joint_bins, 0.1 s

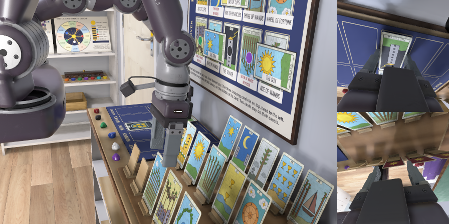R joints 17 14 30 114 -3 28 -14, 330 -276 153, -11 1 -99, -1 -100 -1, 76. L joints 2 61 16 64 0 39 -2, 559 201 36, -1 -1 -100, -1 -100 1, 70. Torso joints 747. Base. Camera 109 -901 481, 33 88 -34, 94 -34 2

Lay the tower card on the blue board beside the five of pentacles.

127 128 128 128 128 127 129 206 128 129 128 127 128 128 128 184 128 128 128 128
